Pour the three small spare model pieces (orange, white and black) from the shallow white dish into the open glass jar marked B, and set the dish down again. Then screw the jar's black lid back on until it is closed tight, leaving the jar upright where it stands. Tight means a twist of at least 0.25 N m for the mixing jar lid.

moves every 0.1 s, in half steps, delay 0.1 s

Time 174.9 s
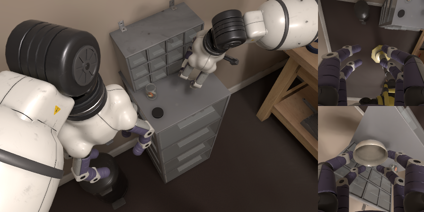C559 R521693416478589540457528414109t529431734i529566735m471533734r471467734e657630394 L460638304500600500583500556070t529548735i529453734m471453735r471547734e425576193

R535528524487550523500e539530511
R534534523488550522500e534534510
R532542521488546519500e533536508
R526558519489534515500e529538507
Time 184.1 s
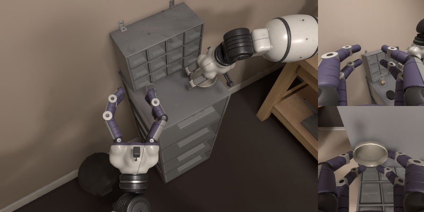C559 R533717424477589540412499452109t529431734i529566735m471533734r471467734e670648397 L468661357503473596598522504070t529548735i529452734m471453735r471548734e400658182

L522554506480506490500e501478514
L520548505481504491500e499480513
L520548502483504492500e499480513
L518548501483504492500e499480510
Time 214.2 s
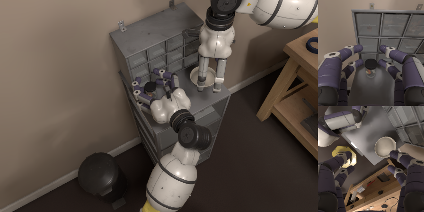C559 R536686401500600500519500598132t530421734i529578735m471578735r471422735e651628392 L475700402453521585587500548059t529543735i529458735m471457735r471543735e462742244

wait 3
L500500500
L500512500
L499526501501502501500
L500538503
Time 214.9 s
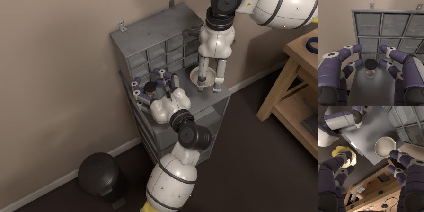C559 R536686401500600500519500598132t530421734i529578735m471578735r471422735e651628392 L475701402453522585587500548062t529544735i529456735m471456735r471544735e462743243

L500544503501500501500
L501540501
L503532500
L500516500
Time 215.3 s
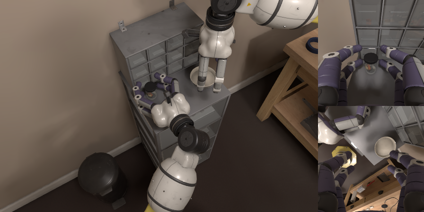C559 R536686401500600500519500598132t530421734i529578735m471578735r471422735e651628392 L475709403453520586588500548062t529544735i529456735m471456735r471544735e463746239

L500506500
hold
hold
Lt500518500i500489500m500510500r500491501
Lt500524502i500484502m500514497r500485496
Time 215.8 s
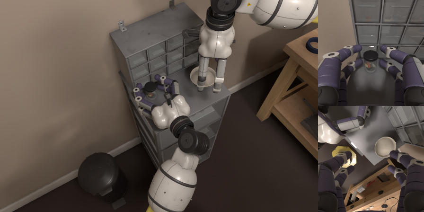C559 R536686401500600500519500598132t530421734i529578735m471578735r471422735e651628392 L475711403453520586588500548063t529545735i529456735m471456735r471543735e464747238

Lt500524501i500484502m500515496r500485496
Lt500524499i500484501m500515496r500485496
Lt500523498i500484500m500515495r500485495
Lt500517499i500484500
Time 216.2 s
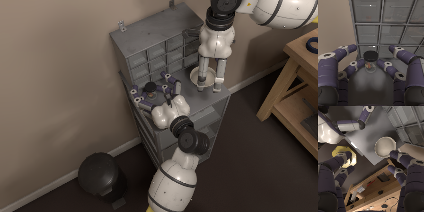C559 R536686401500600500519500598132t530421734i529578735m471578735r471422735e651628392 L475711403453520586588500548119t529579735i529435737m471466733r471533733e464747238

Lt500511499i500484499
Lt500508500i500484498
Lt500507500i500487499
Lt500506501
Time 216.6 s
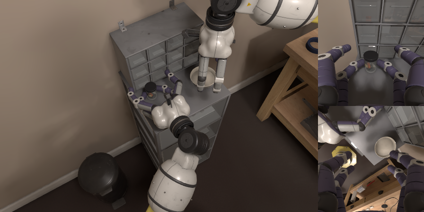C559 R536686401500600500519500598132t530421734i529578735m471578735r471422735e651628392 L475711403453520586588500548156t529596734i529414736m471466733r471533733e464747238

hold
hold
R473494494500498500500t500506500i500495500m500494500r500506500 L505498488
R443488486500492500500t500512500i500489500m500488500r500512500 L510494477e494504489
R414484475501480499500i500489500m500488500r500512500 L515494465e495506485
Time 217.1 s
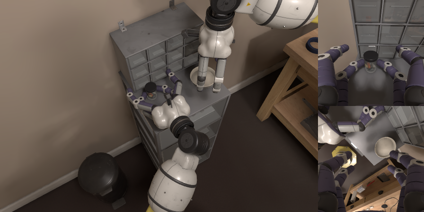C559 R534686401499600499519501598129t530423734i529577735m471577735r471423735e649628391 L476711402453520586588500548165t529600735i529409736m471466733r471533732e464747238

R400484473503466500500t500507500i500489500m500488500r500512500 L518498462e498510479
R391486471503446503500t500511500i500488500m500488500r500512500 L522498458e502512477
R390490469503430503500t500511500i500488500m500488500r500512500 L518500460e502512477
R400496473504422501500t500511500i500488500m500488500r500512500 L516504468e502512483
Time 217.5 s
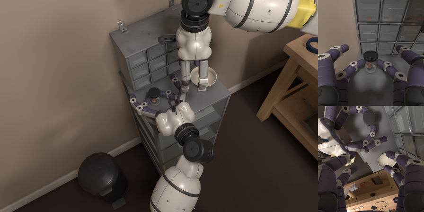C559 R514682396500600498493502600100t530437735i529563735m471561735r471439735e628626383 L479710394453520586588500548165t529600735i529409736m471466733r471533732e463749234

R410500477506420503500t500512500i500488500m500488500r500512500 L513506477e502510486
R421508482506420505500t500512500i500487500m500488500r500512500 L509504487
R424518482506416505500t500511500i500494500m500495500r500505500 L507500493
R430530482504422504500t500505500i500494500m500495500r500505500
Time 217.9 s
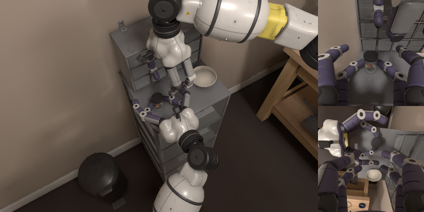C559 R493683390501600498431502572065t530455735i529546735m471544735r471456735e602625366 L483711388453520586588500548165t529600735i529409736m471466733r471533732e464751230

R446544488506450503500i500495498m500495499r500505499
R466550493506480503500t500508498i500484496m500484497r500516497
R483534498t500504499i500494499m500495499r500505499
Rt500499500i500503501m500504501r500496501
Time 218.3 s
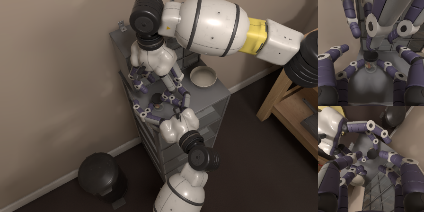C559 R483692387501600499412502547046t530462733i529535732m471534733r471466733e594629359 L482711388453520586588500548165t529600735i529409736m471466733r471533732e464751230

Rt500496501i500507502
hold
R501504501m500501500r500499500
R500514500499504501500t500506499i500491498m500490498r500510498
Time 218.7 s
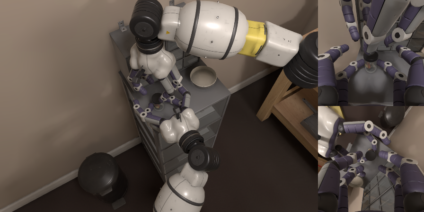C559 R482692388500600500412500547054t530460734i529540734m471540734r471460734e595629360 L482711388453520586588500548165t529600735i529409736m471466733r471533732e464751230

R500524500499510501500t500503500i500498500m500497500r500503500
R500534500500518500500t500509498i500487497m500487497r500513497
R500540500500524500500t500499501i500503501m500503501r500497501
R500540500499520501500
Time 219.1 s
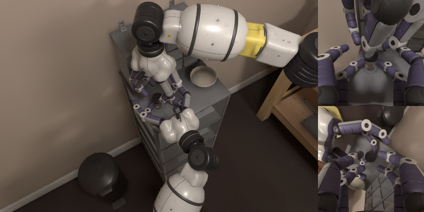C559 R483697388500600500416500554043t530465733i529534733m471534733r471467733e596632362 L482711388453520586588500548165t529600735i529409736m471466733r471533732e464751230

R501540501499514501500
R500534500i500502501
R500526497
R501512499
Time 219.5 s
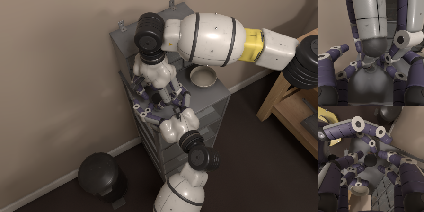C559 R483705388499600500423500563049t530463735i529538734m471537734r471463734e598636364 L482711388453520586588500548165t529600735i529409736m471466733r471533732e464751230

hold
R499500501
hold
Rt500506500i500494500m500495500r500505500
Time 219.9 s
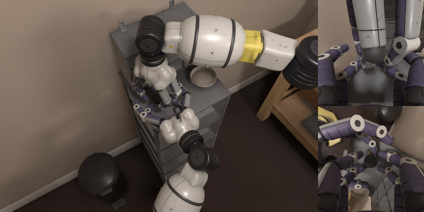C559 R483707388499600500422499563049t530463735i529538735m471537734r471463734e598637365 L482711388453520586588500548165t529600735i529409736m471466733r471533732e464751230

Rt500512500i500488500m500489500r500511500
Rt500512500i500487500m500488500r500511500
Rt500512500i500487500m500488500r500512500
Rt500505500i500494500m500490500r500511500
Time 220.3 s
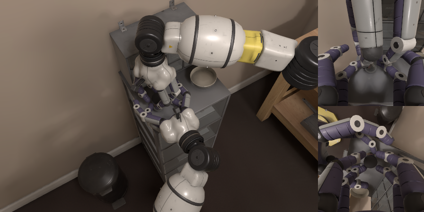C559 R482707388499600500422500563028t530474735i529527735m471528734r471472734e598637364 L482711388453520586588500548165t529600735i529409736m471466733r471533732e464751230

Rt500499500i500494500m500495500r500505500
Rt500505498i500493497m500494497r500506497
Rt500516494i500479491m500481491r500519491
Rt500524490i500468485m500470486r500532485
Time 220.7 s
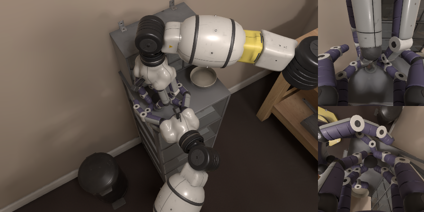C559 R483707388499600500422500563017t530477735i529520735m471521735r471477735e598637364 L482711388453520586588500548165t529600735i529409736m471466733r471533732e464751230

Rt500525488i500463481m500465483r500537482
Ri500465482r500534484
Rt499523489r500534484
Ri500467483
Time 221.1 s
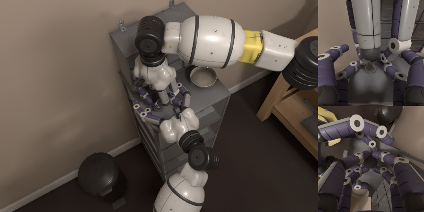C559 R482707388499600500422500563006t532485732i529516733m471514731r471483732e598637364 L483711388453520586588500548165t529600735i529409736m471466733r471532732e464751230

Rt496520491i500468484m500473487r500531485
hold
Rt496516493i500471487m500478490r500528488
Rt496514494i500473488m500480491r500525489
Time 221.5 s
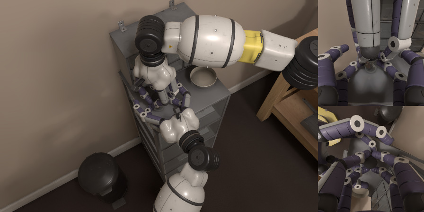C559 R482707388499600500422500563003t533487732i529516733m471512731r471483732e598637364 L482711388453520586588500548165t529600735i529409736m471466733r471532732e464751230

R500500500500506500500t496512494i500476489m500483492r500522490
R500502500500540500500t496511495i500478490m500485493r500520491
R500504500500576500500t496509496i500481492m500488495r500517493
R500504500500592500500t496508497i500482493
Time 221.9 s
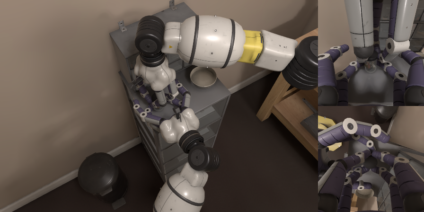C559 R482707388499600500437500578003t533487732i529516733m471512731r471483733e598637364 L482711388453520586588500548165t529600735i529409736m471466733r471532732e464751230

R500504500500594500500i500483493m500489496r500516494
R501504499499594501500t496507497i500484493m500490496r500515494
R501504499499594501500t496507497i500485494m500491496r500514495
R499502499497592500500i500486495m500492497r500513496
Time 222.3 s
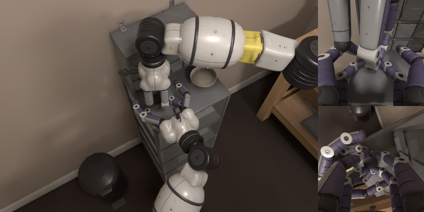C559 R483708388499600500514500599004t533486733i529516733m471513731r471482733e598637365 L482711388453520586588501548165t529600735i529409736m471465733r471532732e464751230

R497504500497592500500t496505498i500489496m500495498r500510497
R497504500500592500500t496504499i500490497m500496499r500509497
R500504500500594500500
R497504500500594500500t497503499i500491497m500497499r500507498 L501500499501500499500
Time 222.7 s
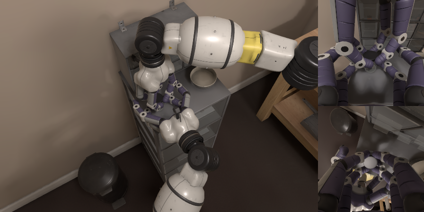C559 R483708387500600500575500566005t533486733i529517734m471514732r471482733e598637364 L482711388453520586588501548165t529600735i529409736m471465733r471532732e464751230

R499504501499596501500i500492497m500497499r500506498
R499506501500592503500t497499500i500498499m500503501r500501500
R500506503500592500500
R500506503500592500500i500496499m500501501r500502500 L503500500
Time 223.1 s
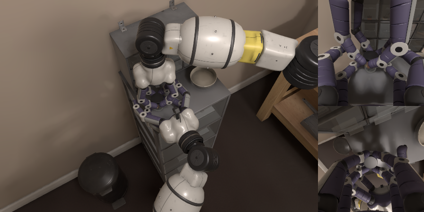C559 R483708387499600500600501508007t533485733i529517734m471514732r471482733e598637365 L482711388453520586588500548165t529600735i529409736m471465733r471532732e464751230

R497506503500594500500t497502499i500493498m500498500r500505498
R500506503500594500500t497504499i500490497m500495499r500508498
R500506503500594500500t497502499i500492497m500497499r500506498
R500506503500594500500r500505498 L501500499
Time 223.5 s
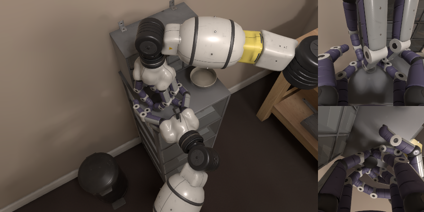C559 R482709387499600500574500433006t533486733i529517734m471514732r471483734e598637365 L482711388453520586588500548165t529600735i529409736m471465733r471532732e464751230

R502506504499592501500t497498500i500498499m500503501r500499500
R500506506500594500500t497499500i500497499m500501501r500501499
R502506504499596499500t497502500i500492498m500497500r500506499
R500506503499592499500t497505498i500488496m500492498r500510497
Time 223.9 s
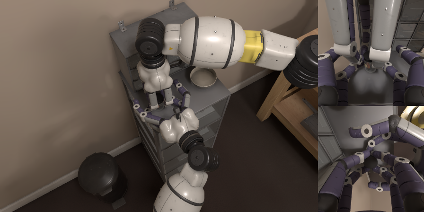C559 R482709387499600500520500402007t533485733i529518734m471515732r471483733e598636365 L482711388453520586588500548165t529600735i529409736m471465733r471532732e464751230

R502508504500592500500t497506498i500487495m500492497r500511496
R503508503500594500500t497502499i500493497m500498499r500505498
R503508503500592500500t497499501i500497500m500502501r500501500
R503508503499580499500
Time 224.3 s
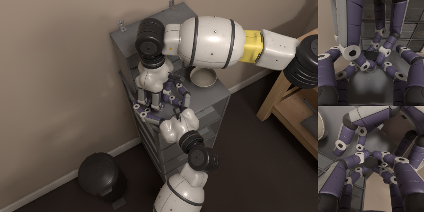C559 R482709387499600500450500413006t533486733i529517734m471514732r471483734e598636365 L482711388453520586588500548165t529600735i529409736m471466733r471532732e464751230

R501508501499564499500t497500500i500495499m500500501r500502499
R501508501500554500500i500496499
R501508501500550500500t497499500i500497499m500501501r500501500
R503508503500536500500m500502501
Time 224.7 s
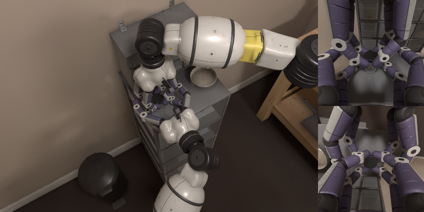C559 R482709387499600500415499448007t533485733i529517735m471515733r471482734e598636364 L483711388453520586588500548165t529600735i529409736m471466733r471532732e464751230

R500508503500516500500i500498499
Rr500501500
hold
Ri500497499m500501500r500502499
R501510501499518499500t497500500i500496499m500500501
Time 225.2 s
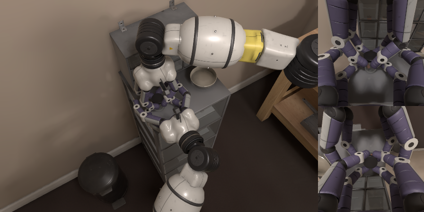C559 R482709387499600500409499458007t533485733i529517734m471515733r471482734e598636365 L483711388453520586588500547165t529600735i529409736m471466733r471532732e464751230

R501510501499548499500
R501510501500550500500t497501500i500495498m500499500r500504499
R501510501500526500500m500498499
hold
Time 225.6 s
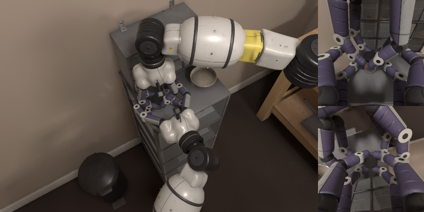C559 R482709387499600500401499484007t532485734i529517734m471515733r471483733e598635365 L483711388454520586588500547165t529600735i529409736m471465733r471531731e463751230

Rm500499500
hold
R500510503500510500500
R500510503500524500500
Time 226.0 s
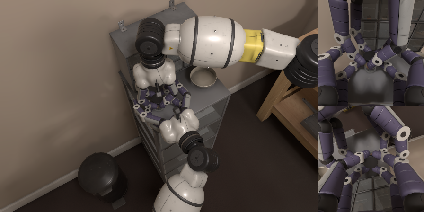C559 R482709387499600500401499484007t532485734i529517734m471515733r471483733e598636365 L483711388454520586588500547165t529600735i529409736m471465733r471531731e463751230

R503510503500522500500i500496499r500503500
R503510503499512499500
Rm500499500r500502499
Rt497500500i500496499m500500501r500501499
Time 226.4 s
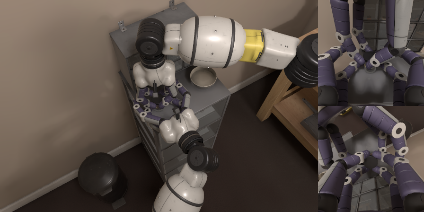C559 R482709387499600500400499496007t532485734i529518734m471515733r471483734e598635365 L483711388454520586588500547165t529600735i529409736m471465734r471531731e463751230

R503510503500500500500t498499500i500497499m500501501r500501500
R503510503500492500500t498496501i500501500m500504501r500498501
R501510501501482499500t498485501i500512500m500515501r500487501
R500508503501482499500t498480501i500522500m500525502r500477501
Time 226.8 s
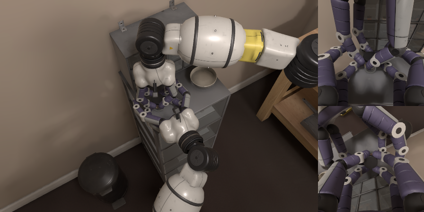C559 R482709387499600500400499493008t533484733i529518734m471515732r471482734e598635365 L482711388453520586588500548165t529600735i529409736m471466733r471532732e464751230

Rt498480501i500524501m500527503r500476501
Rt499485500i500517500m500517501
R500498500t499491500m500507500
R500486500i500511501r500495500
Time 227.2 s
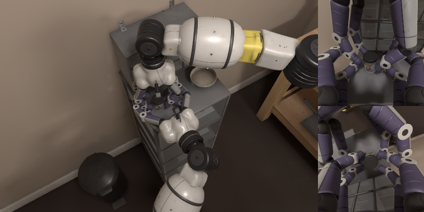C559 R483710388499600500401500486050t530461735i529537733m471542735r471460735e598636365 L482711388453520586588500548168t529602735i529408735m471466733r471532732e464751230

R503468500i500511502r500495500
R511448502i500509502r500495500
R522438506i500506501
R540434512i500499500r500499500
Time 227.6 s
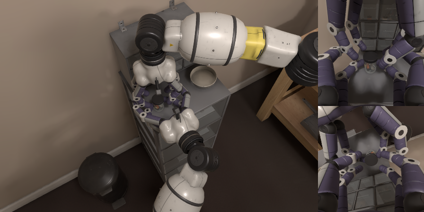C559 R483704387499600500401499486065t530456735i529547735m471544735r471455734e599633365 L482711388453520586588500548168t529601735i529408735m471466733r471532732e464751230

R559434516i500496499r500502500
R580442522i500495499
R597454527
R610472531e605500563
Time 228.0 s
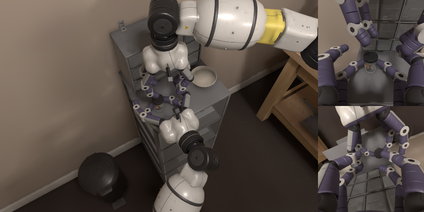C559 R498689391499600502401499486063t530456735i529545734m471544735r471456734e618624377 L482711388453520586588500548167t529601735i529408736m471466733r471532732e464751230

R613484530e604506558
R612496529
R609500529e599484537
R596506526e586474525
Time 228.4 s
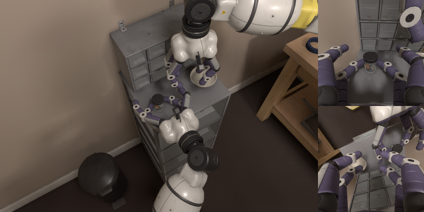C559 R519685397497600503401498486062t530456735i529544734m471544735r471456734e636624386 L482711388454520586588500547167t529601735i529408736m471466733r471532732e464751230

R580506522
R550506513
R522504506496500496500
hold
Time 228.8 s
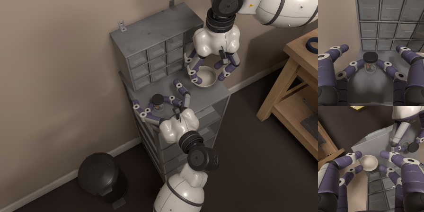C559 R536686401498600501401498486062t530456735i529544734m471544735r471456734e653621391 L483711388453520586588500548167t529601735i529408736m471466733r471532732e464751230

hold
hold
R500500503
L497500503
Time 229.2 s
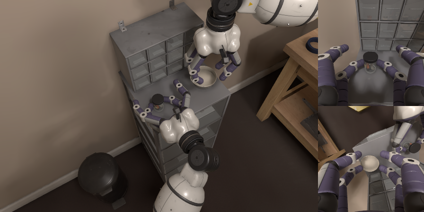C559 R536687401499600500401499486062t530456735i529544734m471544735r471456734e653622391 L482711388453520586588500548167t529601735i529408736m471466733r471532732e464751230

L493496513
L488494525
L485494535
L481496542
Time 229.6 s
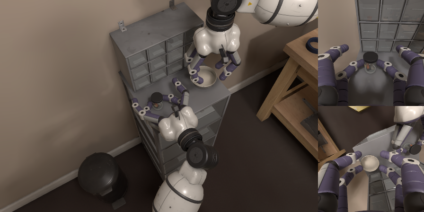C559 R536686401499600500401499486062t530456735i529544734m471544735r471456734e652622391 L481711391453520586588500548167t529601735i529408736m471466733r471532732e464750232

L479498543
L478502542
L482502535e491486516
L487502526
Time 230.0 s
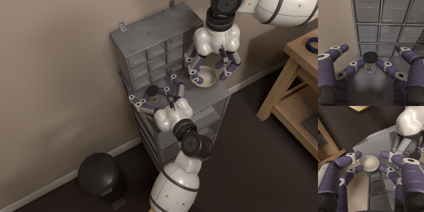C559 R536686401500600500401500486062t530456735i529544734m471544735r471456734e652622391 L477711400453520586588500548167t529601735i529408736m471466733r471532732e464748237

L493502513
hold
hold
Lt500479499i500504499m500497501r500506503
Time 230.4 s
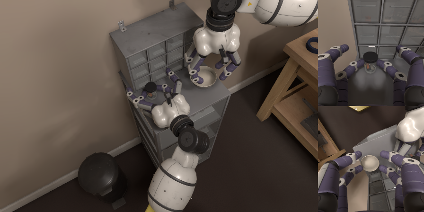C559 R536686401499600500401499486062t530456735i529544734m471544735r471456734e652622391 L475711404453520586588500548166t529601735i529408736m471466733r471532732e463746239

Lt500474499i500509499
Lt500478499i500510499m500497501
Lt500485500i500511500
Lt500487500i500512500
